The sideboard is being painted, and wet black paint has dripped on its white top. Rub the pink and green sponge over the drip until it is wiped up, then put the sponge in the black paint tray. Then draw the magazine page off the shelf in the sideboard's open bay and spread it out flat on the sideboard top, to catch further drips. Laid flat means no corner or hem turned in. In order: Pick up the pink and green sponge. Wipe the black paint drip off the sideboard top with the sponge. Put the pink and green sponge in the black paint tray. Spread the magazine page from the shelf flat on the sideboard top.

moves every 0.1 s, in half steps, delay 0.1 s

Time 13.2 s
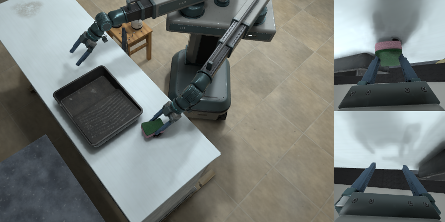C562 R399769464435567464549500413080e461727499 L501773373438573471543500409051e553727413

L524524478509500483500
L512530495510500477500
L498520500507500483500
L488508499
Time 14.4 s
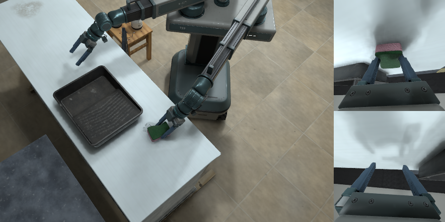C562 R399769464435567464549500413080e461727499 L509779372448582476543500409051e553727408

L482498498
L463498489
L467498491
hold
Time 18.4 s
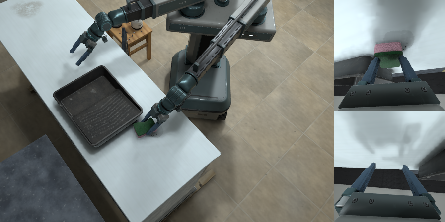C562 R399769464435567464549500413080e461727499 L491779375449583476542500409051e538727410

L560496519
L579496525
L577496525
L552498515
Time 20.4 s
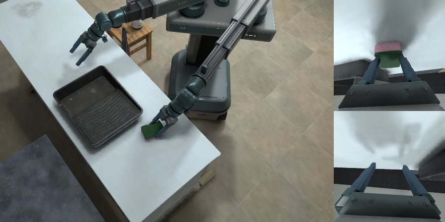C562 R399769464435567464549500413080e461727499 L500779373449582476542500409051e547727408

R502494500 L500494500
R502484500e500486500 L500484500e498486500
R502468502e500472500 L500468500e498472500
R502452502e502460502 L500452502e502460502
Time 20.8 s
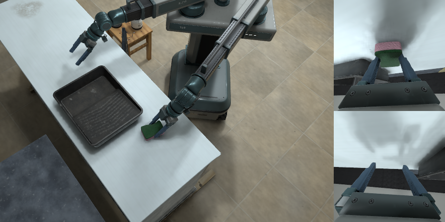C562 R399768463435567464549500413080e461726499 L500777372449582476542500409051e547726408

R502440502e504454504 L502438504e507454505
R502438502e504454504 L502438502e507454505
R502438502e504454502 L502438502e506454503
R502444502e500454502 L502442502e502454502
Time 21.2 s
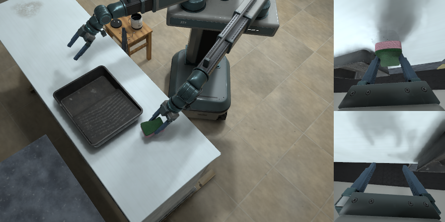C562 R399757464434565463549500413080e462717500 L500767372447581475542500409051e547717409

R502446502e500454500 L502444502e502454502
R502444502e500454500 L502442502e500454500
R502448502e498454500 L502448502e498454500
R502460502e494458497 L502460502e494458497
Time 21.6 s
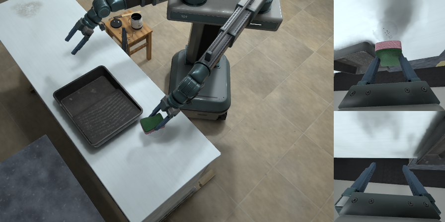C562 R399747464434565463549500413080e462707500 L500757373447581475542500409051e547707409

L502476502e494476499
Le498494500
L502498502
hold
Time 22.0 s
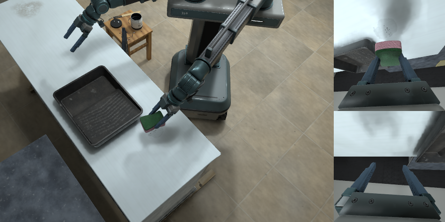C562 R399744464435567464549500413080e461701499 L500753373449582476542500409051e547701408

hold
hold
R502502502e500506500 L502502502e500506500
R502516502e500520500 L502516502e500520500
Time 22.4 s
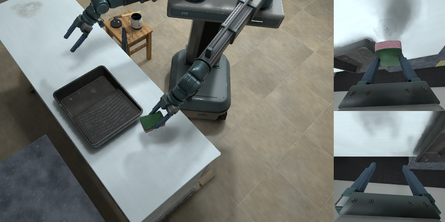C562 R399744464435567464549500413080e461701499 L500753373449582476542500409051e547701408

R502534502e498536500 L502534502e498536500
R502548502e496546498 L502548502e496546498
R502556502e494548497 L502556502e494548497
R502552502e496546496 L502552500e494546497
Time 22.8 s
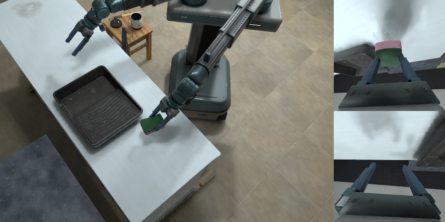C562 R399752464436567464549500413080e461708499 L500761373449583476542500409051e546708408

R502550502e496546498 L502552500e496546498
R502550502e498546498 L504550502e498546500
R502548502e498546498 L502548502e500546500
R502544502e500546500 L502546502e502546502
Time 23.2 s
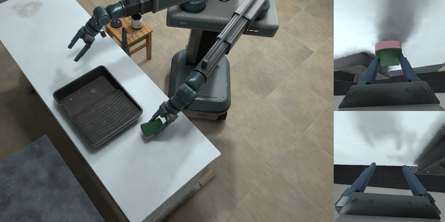C562 R399762464436568464549500413080e461718499 L500772373450583477543500409051e546718408

R502536502e504546502 L502538502e506546503
R502520500e504530502 L502522502e504530504
hold
hold
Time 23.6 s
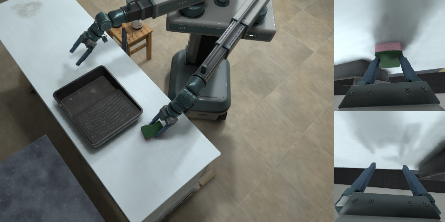C562 R399769464435567464549500413080e461727499 L500779373448582476542500409051e547727408

hold
hold
hold
hold
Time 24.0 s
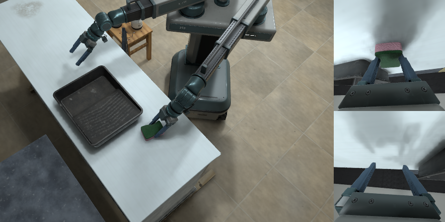C562 R399769463435567464549500413080e461727499 L500778373449582476542500409051e547727408

hold
hold
L471498487
L445498473
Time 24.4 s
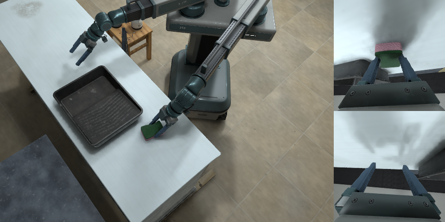C562 R399769464435567464549500413080e461727499 L498778372449582476542500409051e545727407

L454498476
L489496491
R502496502 L529496511
L560496525
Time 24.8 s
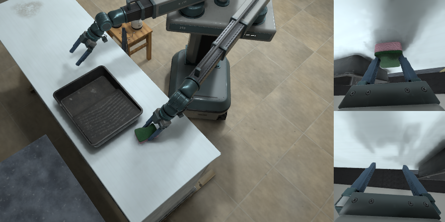C562 R399769463435567464549500413080e461727499 L494779369448582476542500409051e542727405

L581496533
L579498533
L550498522
L519498506
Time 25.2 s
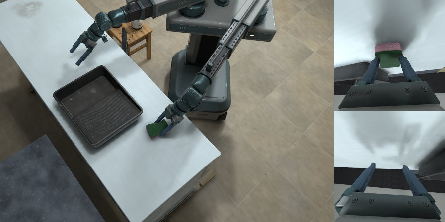C562 R399769464435567464549500413080e461727499 L507778375448582476542500409051e552727411

L479498488
L447498473
L427498464
L427498466
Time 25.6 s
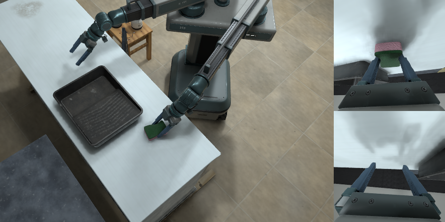C562 R399769464435567464549500413080e461727499 L502778372449582476543500409051e550727409

L452498482
L484496497
L526496516
L557496531
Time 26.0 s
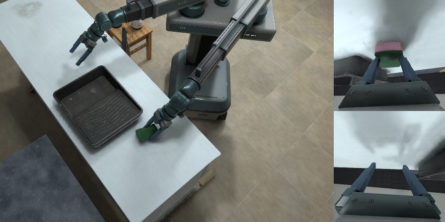C562 R399769463435567464549500413080e461727499 L495779369449582476543500409051e542727405

L576496539
L574496538
L547498526
L515498511
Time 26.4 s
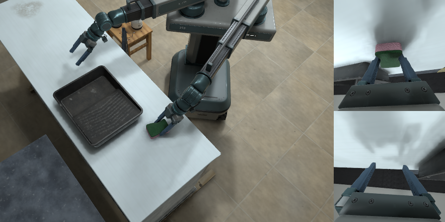C562 R399769464435567464549500413080e461727499 L507778376448582476542500409051e552727411

L475498492
L444498477
L425498469
L425498469
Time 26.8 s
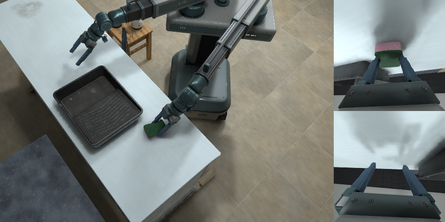C562 R399769464435567464549500413080e461727499 L501778373449582476543500409051e549727410

L450498482
L486496497
L526496516
L555496531
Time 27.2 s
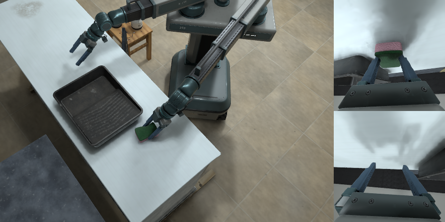C562 R399769463435567464549500413080e461727499 L494779370449582476543500409051e540727406

L576496539
L576498537
L548498526
L515498511
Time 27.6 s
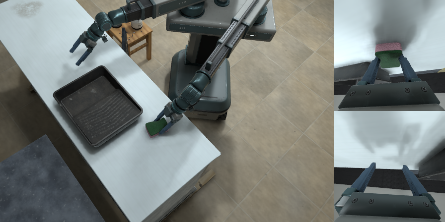C562 R399769464435567464549500413080e461727499 L507778378448582476543500409051e552727413

L473498492
L448498479
L456498482
L481498492
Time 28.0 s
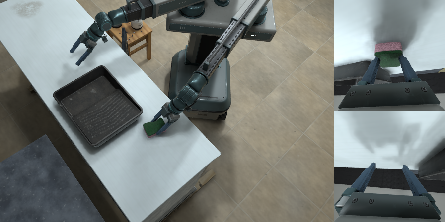C562 R399769464435567464549500413080e461727499 L501778375449582476542500409051e549727412

hold
hold
hold
hold
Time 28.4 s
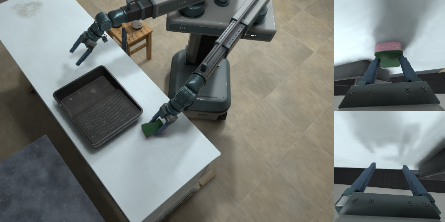C562 R399769464435567464549500413080e461727499 L500779375449582476543500409051e547727411

hold
R502492502 L498492500
R502480502e500482500 L498478500e498482500
R502462502e500466500 L498462500e498466500
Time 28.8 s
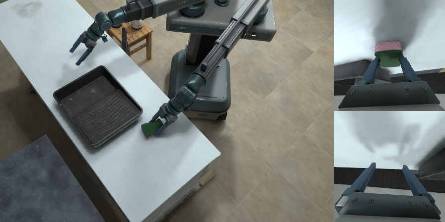C562 R399767464435567464549500413080e461725499 L500777375449582476542500409051e546725411

R502448502e502456502 L502448502e502456502
R502438502e504454504 L502438502e507454505
R502436502e504454504 L502436502e509454505
R502442502e502454502 L502440502e504454504
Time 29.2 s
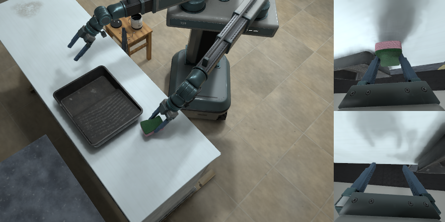C562 R399758464434566463549500413080e462718500 L499768375448582475542500409051e547718411

R502444502e500454500 L502442502e502454502
R502444500e500454500 L502444500e500454500
R502446502e500454500 L502444502e500454500
R502452502e496454498 L502452502e496454498
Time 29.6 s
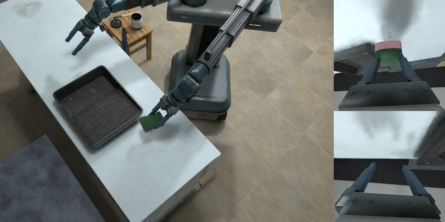C562 R399748463434565463549500413080e462708500 L499758375447581475542500409051e547708411

R502466502e494464497 L502464502e494464499
hold
hold
hold
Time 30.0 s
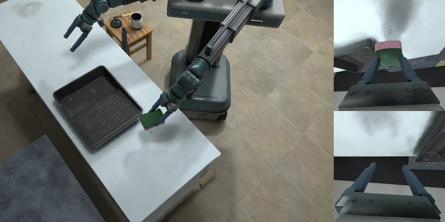C562 R399743464435567464549500413080e461701499 L499753375449582476543500409051e546701411

hold
hold
R502500502 L502502502
R502514502e500518500 L502514502e500518502
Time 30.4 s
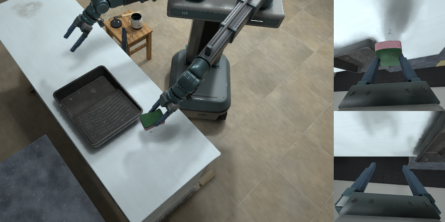C562 R399743464435567464549500413080e461701499 L500753375449582476542500409051e546701411

R502530502e498534500 L502530502e500534500
R502544502e496542498 L502544502e496542498
R502556502e494546497 L502556502e492546497
R502554502e494546497 L502554502e494546497
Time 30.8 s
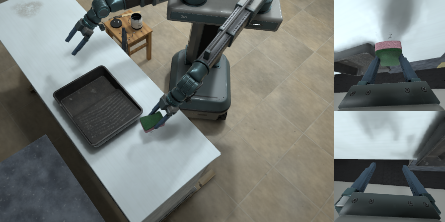C562 R399751464435567464549500413080e461707499 L500760375449583476543500409051e546707411

R502552502e496546498 L502552500e496546498
R502548502e498546500 L504550502e500546500
R502546502e500546500 L502548502e500546500
R502546502e500546500 L502548502e500546500
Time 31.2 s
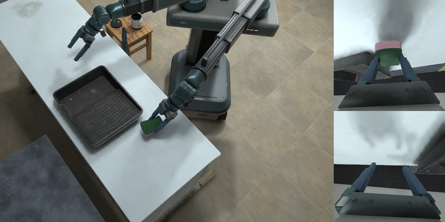C562 R399761464436568464549500413080e461717499 L500771375450583477542500409051e545717410

R502542502e502546500 L502542502e502546502
R502528500e504538502 L502530502e504538504
R502510502
hold
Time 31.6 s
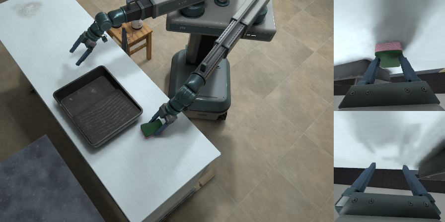C562 R399769464435567464549500413080e461727499 L500779375448582476543500409051e546727411

hold
hold
hold
hold
